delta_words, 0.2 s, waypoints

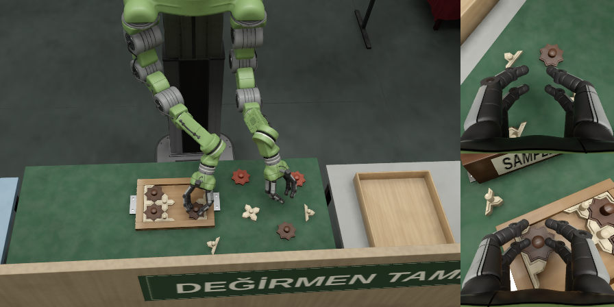R -47 1626 869, -23 74 -64, -94 -1 34, 25, tips 18 -21 147, 18 21 147, -18 21 146, -18 -20 146. L 285 1578 905, 35 79 -51, -83 0 -56, 27, tips 18 22 146, 18 -22 146, -18 -22 146, -18 22 146. Base. Camera 1674, 4 82 57, 100 -5 0

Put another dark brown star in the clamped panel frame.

R up 6 near 1 close 1t500500500i500499500m500501500r500496501 L right 0 tipaway 0 open 1i500500500m500500500r500500500 B500500500
